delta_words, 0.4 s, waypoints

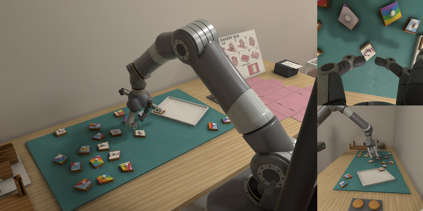R -86 726 1081, -3 99 16, 56 -11 82, 21, tips 0 -23 158, 30 122 159, 0 21 160, -30 121 160. Base. Camera 806, 0 51 86, 100 0 0

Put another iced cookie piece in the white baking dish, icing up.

R down 30 away 1 tipnear 4 cw 9 tipright 5 open 1t500500500i500503497m500500500r500503497 B500500500
